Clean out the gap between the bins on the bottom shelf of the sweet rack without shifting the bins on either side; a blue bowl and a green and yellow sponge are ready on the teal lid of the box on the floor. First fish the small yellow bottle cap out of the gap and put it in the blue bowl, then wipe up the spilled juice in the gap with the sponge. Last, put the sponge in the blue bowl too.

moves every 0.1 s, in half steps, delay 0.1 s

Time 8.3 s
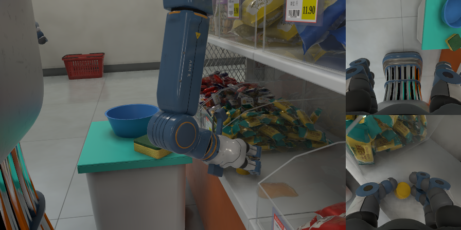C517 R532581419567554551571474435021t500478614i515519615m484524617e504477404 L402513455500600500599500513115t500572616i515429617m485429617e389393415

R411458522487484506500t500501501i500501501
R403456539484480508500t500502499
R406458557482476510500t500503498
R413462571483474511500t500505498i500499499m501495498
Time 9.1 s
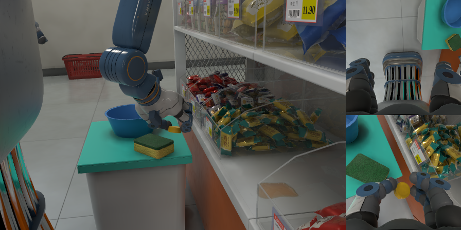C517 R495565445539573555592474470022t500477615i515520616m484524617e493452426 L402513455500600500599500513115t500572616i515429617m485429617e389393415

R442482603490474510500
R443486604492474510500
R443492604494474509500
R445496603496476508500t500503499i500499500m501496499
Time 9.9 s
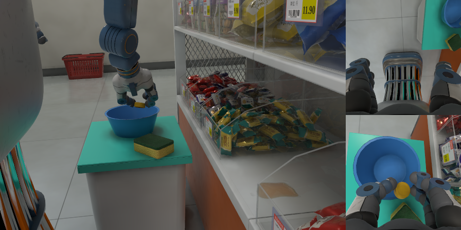C517 R471562489510582557598484506022t500477615i515520616m484524617e476443435 L402513455500600500599500513115t500572616i515429617m485429617e389393415

R472508548499492503500t500505498m501493497
R482506534501494502500m502492497
R491502518t500503498m502493497
Rt500501500i500502501m502495498
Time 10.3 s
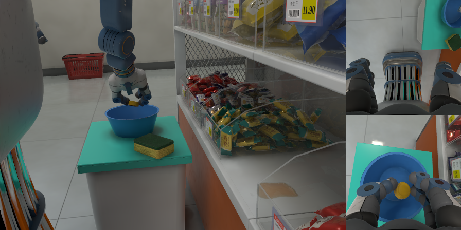C517 R466564498506582557598485512021t500478615i515519615m484524617e470448436 L402513455500600500599500513115t500572616i515429617m485429617e389393415

hold
Rt500501500m502496499
hold
hold
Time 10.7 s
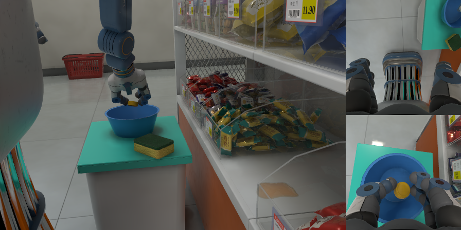C517 R466564499506582557598485512023t500477615i515520616m484524617e469449436 L402513455500600500599500513115t500572616i515429617m485429617e389393415

R499514503
R500532507
R502546511
R503552512
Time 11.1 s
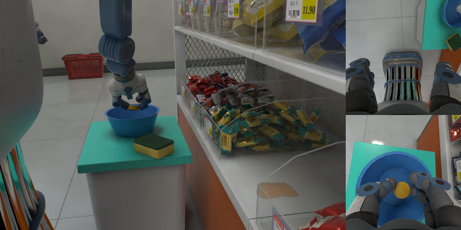C517 R466568500506582557598485512023t500477615i515520616m485524617e468453435 L402513455500600500599500513115t500572616i515429617m485429617e389393415

R503552512m501495498
R502546511t500503499i500499500
R501536509t500504499m501494498
R499526506500500500500t500503499m501495498
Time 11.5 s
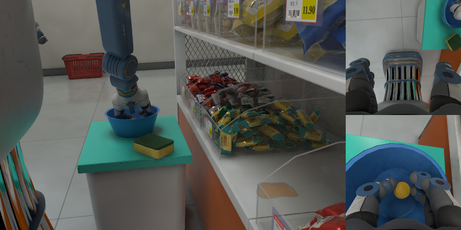C517 R466580503505582557598485512023t500477615i515520616m485524617e464468430 L402513455500600500599500513115t500572616i515429617m485429617e389393415

R498512504t500502499i500501500m501496498
hold
hold
hold
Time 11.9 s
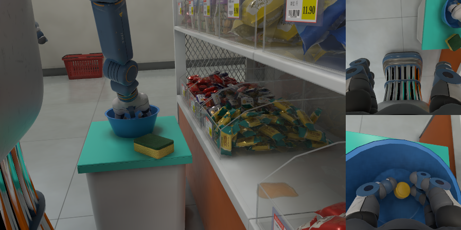C517 R466582503505582557598485512023t500477615i515520616m485524617e462474427 L402513455500600500599500513115t500572616i515429617m485429617e389393415

hold
hold
Rt500501499m501498499
R502498499t500501500m500499500
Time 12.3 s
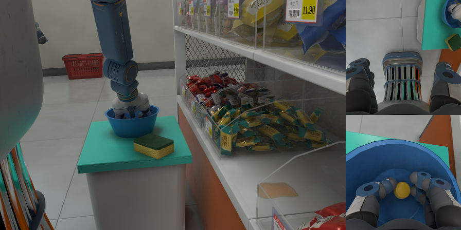C517 R466582503505582557598485512023t500477615i515521616m485524617e462474427 L402513455500600500599500513115t500572616i515429617m485429617e389393415

R502496499t500499500i500501500m500501500
R499494498t500498500i500502500m500502500
R499490496t500497500i500503500m500502500
R500482493t500497500i500504500m500503500
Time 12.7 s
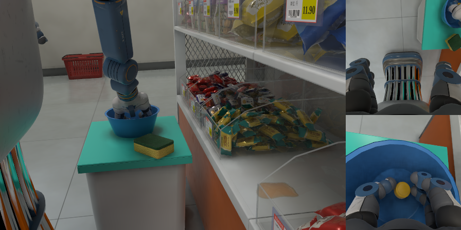C517 R466581503505582557598485512026t500475615i515522616m484526617e462473428 L402513455500600500599500513115t500572616i515429617m485429617e389393415

R500474490t500491500i500510501m500508500
R499466484500502500500t500486500i500515501m500514500
R501460477502506499500t500482500i500519501m500518500
R504456471502510499500t500480500i500521501m500520500
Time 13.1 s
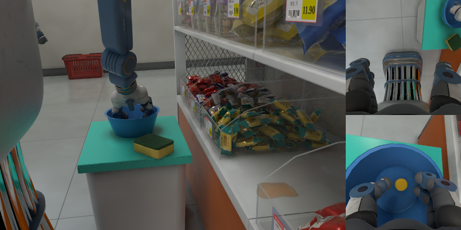C517 R466575500506582557598485510045t500465616i515532617m484534617e466464432 L402513455500600500599500513115t500572616i515429617m485429617e389393415

R507456464502514499500t500480500i500521500m500520500e502436521
R508458458502518496500t500481500i500521500m500518500e497442517
R512466453505522494500t500481500i500521500m500517500e500456510
R514472449508526494500t500484500i500518499m500517499e497468507
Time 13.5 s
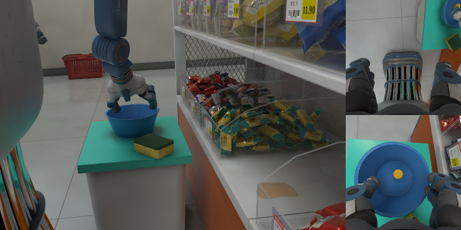C517 R468565492515580558598483498091t500443616i515556618m484556618e468450436 L402513455500600500599500513115t500572616i515429617m485429617e389393415

R516480448509530496500t500490500e492484506
R517486447511530495500e497496502
R518494449513530494500t500497499i500502500
R518498449513530494500
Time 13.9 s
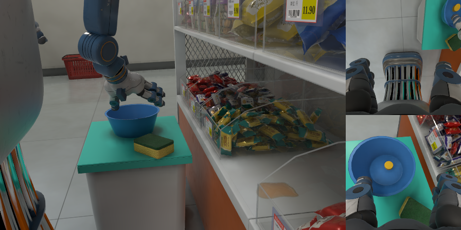C517 R471562480531575559595480475115t500430616i515570617m484571617e467445437 L402513455500600500599500513115t500572616i515429617m485429617e389393415

R518502449515528494500
R517504450517528493500
R517510450517526493500
R518514452518524495500
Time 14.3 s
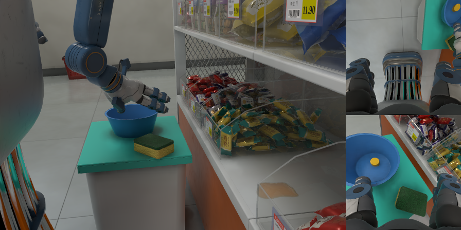C517 R475562469547566559586480453115t500428616i515571617m484571617e467450436 L402513455500600500599500513115t500572616i515429617m485429617e389393415

R518518456517522496500
R516522463515520494500
R513526469514514495500
R512528475511510498500
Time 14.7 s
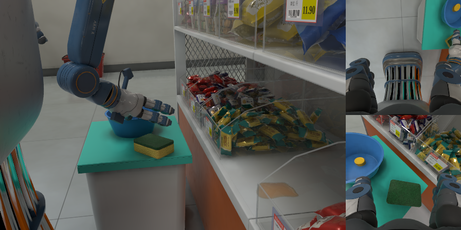C517 R479567460559556558577484438115t500428615i515571617m484571617e467460433 L402513455500600500599500513115t500572616i515429617m485429617e389393415

R509526482506508498500
R508524487504504499500
R504520492
R504516495
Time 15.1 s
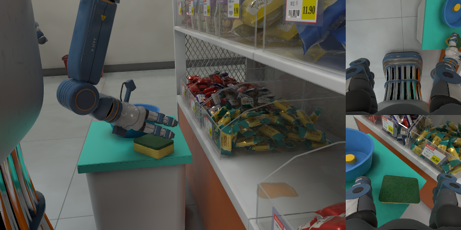C517 R481572456562553558574487433115t500428615i515571617m484571617e467468430 L402513455500600500599500513115t500572616i515429617m485429617e389393415

R503510498
hold
R500500500500502500500
hold
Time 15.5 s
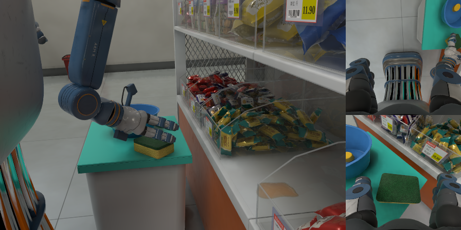C517 R481574456562553558574487433115t500428615i515571617m484571617e467471429 L402513455500600500599500513115t500572616i515429617m485429617e389393415

hold
R502512503t500502500i500497500m500496500
R503528505500502500500t500509500i500491500m500491500
R502536503t500512500i500488500m500488500
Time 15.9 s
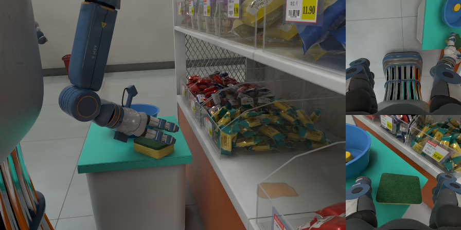C517 R481576456562553557573487433115t500429616i515569618m484568617e466472428 L402513455500600500599500513115t500572616i515429617m485429617e389393415

R502532503t500512500i500489500m500489500
R501524502t500511500i500490500m500489500
R500514500t500511500i500490500m500488500
R499506498t500511500i500490500m500488500
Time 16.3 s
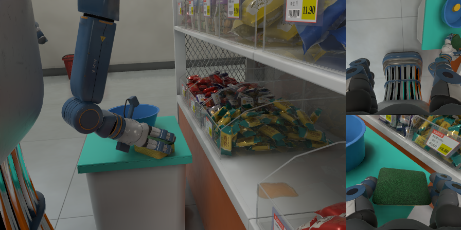C517 R482583457563553557572487432090t500443616i515555618m485556617e465478425 L402513455500600500599500513115t500572616i515429617m485429617e389393415

Rt500501500i500501499m500499500
Rt500505500i500498500m500495500
R500500500t500510500i500494500m500491500
Rt500514499i500490500m500487500
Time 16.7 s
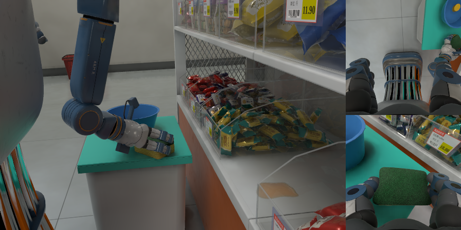C517 R482583457563553557572487432081t500447616i515551618m485552617e465479424 L402513455500600500599500513115t500572616i515429617m485429617e389393415

Rt500513499i500491500m499488500
Rt500513498i500491499m499487499
Ri500493499m499487499
Rt500507499i500496499m500489499
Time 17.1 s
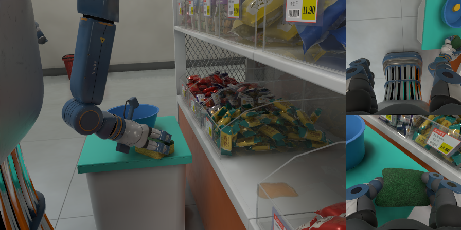C517 R482583457563553557572487432063t500458616i515541617m485547617e465479424 L402513455500600500599500513115t500572616i515429617m485429617e389393415

Rt500505500
R501498497500502500500t500502500i500501500m500492499
R507490488m499493500
R516482474498504501500t500501500m499494500
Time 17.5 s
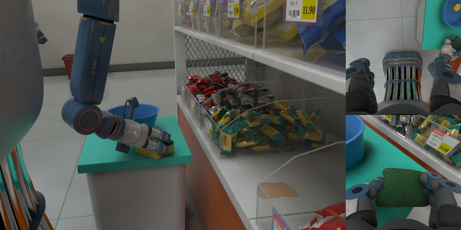C517 R482583456563553556572487432061t500458616i515539617m485545617e465479424 L402513455500600500599500513115t500572616i515429617m485429617e389393415

R529474454498512504500i500502500
R541470436497522507500
R550472420496530508500t500502500m501495500
R558476407496538508500
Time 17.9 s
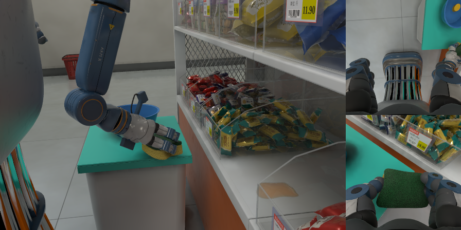C517 R489577445567557547564488424064t500456616i515540617m484545618e472473426 L402513455500600500599500513115t500572616i515429617m485429617e389393415

R562480402496544505500
R563486404497544502500
R567490406497544499500
R569494407498544497500
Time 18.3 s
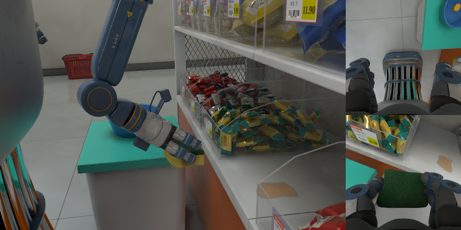C517 R503573423576560522537488408065t500456616i515541617m484546618e485468424 L402513455500600500599500513115t500572616i515429617m485429617e389393415

R574500410500540493500t500502500
R578504415500536493500
R579506427500530493500
R575508439500524493500i500501501
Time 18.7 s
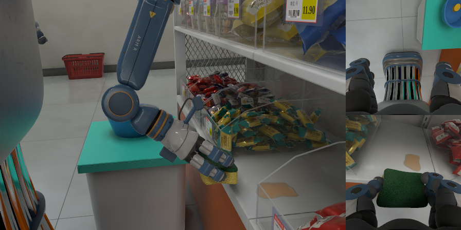C517 R520574404582557499508486401066t500455616i515541617m484546618e497469416 L402513455500600500599500513115t500572616i515429617m485429617e389393415

R568510451501516494500
R560510464501510494500i500501500
R546510476501506497500
R535508484499504498500
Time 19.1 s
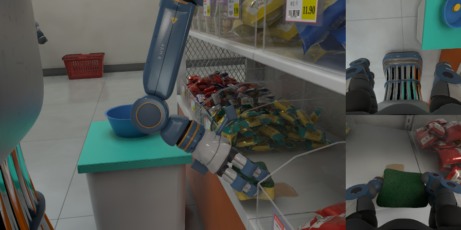C517 R534576394584553489496487401066t500455616i515542617m484546618e504471409 L402513455500600500599500513115t500572616i515429617m485429617e389393415

R519504492
hold
hold
R499514506501486502500
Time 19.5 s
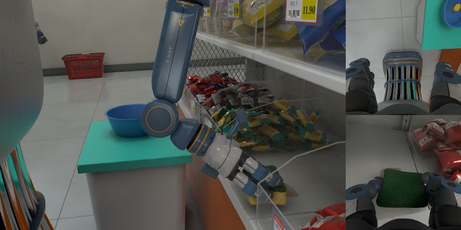C517 R537577393584553488495486401066t500455616i515542617m484546618e505472407 L402513455500600500599500513115t500572616i515429617m485429617e389393415

R501526509501474502500
R513524505500478500500
R528514505500486500500
R538508506
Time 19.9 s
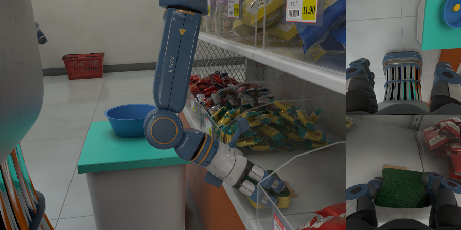C517 R539581394585553500509487401067t500454616i515542617m485546618e503476405 L402513455500600500599500513115t500572616i515429617m485429617e389393415

R543504507
R544502508
R544500511
R534500521
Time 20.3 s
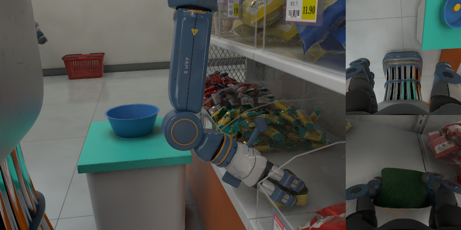C517 R548582396585553502510486401067t500454616i516542617m485546618e505476403 L402513455500600500599500513115t500572616i515429617m485429617e389393415

R519502528
R497502531
R478502527
R465502516
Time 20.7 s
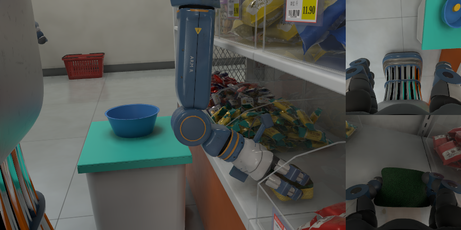C517 R551582401585553502510486401067t500454616i516542617m486546618e505475404 L402513455500600500599500513115t500572616i515429617m485429617e389393415

R457502505
R453502498
R452502494
R455502494
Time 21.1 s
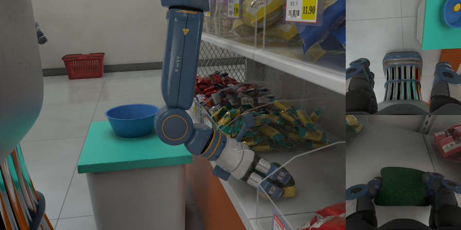C517 R542582402585553502511487401067t500454616i516542617m486546618e503476406 L402513455500600500599500513115t500572616i515429617m485429617e389393415

R459502494
R473502496
hold
hold
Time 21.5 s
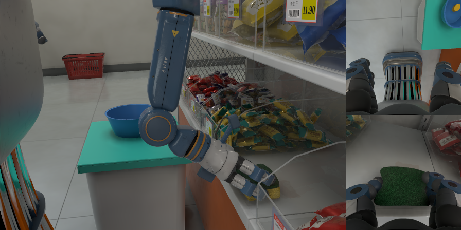C517 R536582402585553502510487401067t500454616i516542617m486546618e500476408 L402513455500600500599500513115t500572616i515429617m485429617e389393415

hold
R484490508
R468478517498496504500
R449466528490488510500
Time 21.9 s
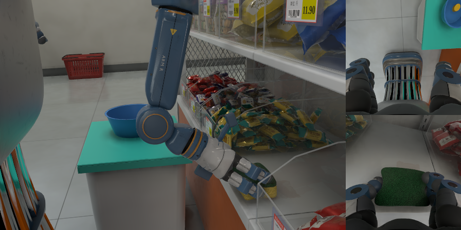C517 R533580403584554502511486402067t500454616i516542617m485546618e500476409 L402513455500600500599500513115t500572616i515429617m485429617e389393415

R434460535484480516500
R426458548480470521500
R426458558478464525500
R429462566478460525500
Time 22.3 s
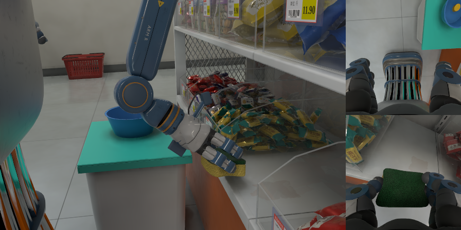C517 R519572412575565509532477408067t500454616i515542617m484546618e498464418 L402513455500600500599500513115t500572616i515429617m485429617e389393415

R431464573480458524500
R437466582481456522500
R439468588486454522500e471428532
R439472592489452520500e466436528
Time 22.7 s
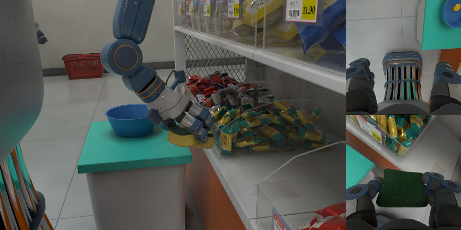C517 R504564429557579521564473428067t500454616i515542617m484546618e492448427 L402513455500600500599500513115t500572616i515429617m485429617e389393415

R442474595490452517500e467444523
R442476600493454514500
R442480600497456514500
R442484600499458513500
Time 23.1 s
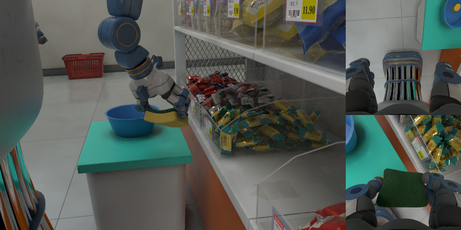C517 R491558450537587532588478457067t500454616i515542617m484546618e485436433 L402513455500600500599500513115t500572616i515429617m485429617e389393415

R443488602501458512500
R445494603501460509500
R445498600505464507500
R448502594506470505500
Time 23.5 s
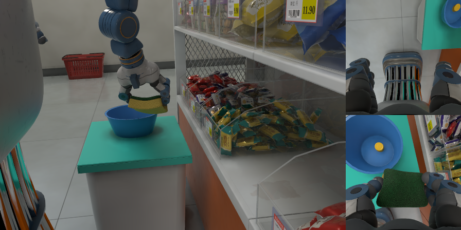C517 R478556473519589541598485487067t500454616i515542617m484546618e478432435 L402513455500600500599500513115t500572616i515429617m485429617e389393415

R452506586505474504500
R459508574505478504500
R467508561505482504500
R474506547504488502500
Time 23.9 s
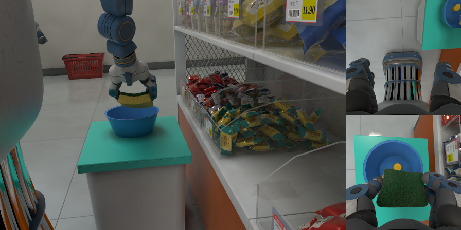C517 R468558491508588547599489505067t500454616i515542617m484546618e471438437 L402513455500600500599500513115t500572616i515429617m485429617e389393415

R481506532501492502500
R490504517
hold
hold
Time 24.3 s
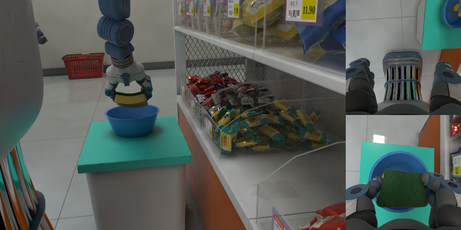C517 R465559497504588548599490510067t500454616i515542617m484546618e467442438 L402513455500600500599500513115t500572616i515429617m485429617e389393415

hold
hold
R501516504504500499500
R501534509506500498500
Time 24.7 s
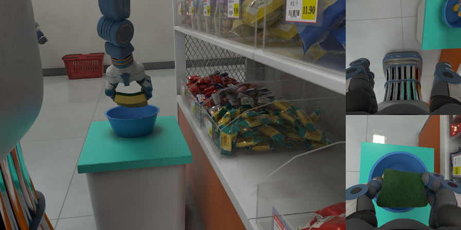C517 R465560498504587549599489510067t500454616i515542617m484546618e467442438 L402513455500600500599500513115t500572616i515429617m485429617e389393415

R501546509504500499500
R501546509504500499500
R500540507
R502528506503500501500
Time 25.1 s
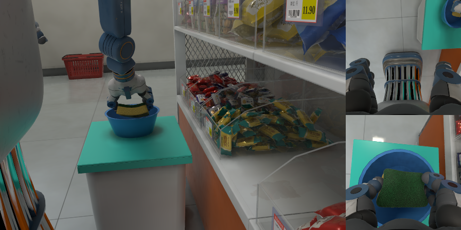C517 R465570500505586552599488510067t500454616i515542617m484546618e467453435 L402513455500600500599500513115t500572616i515429617m485429617e389393415

R502514503
R500504500
hold
hold
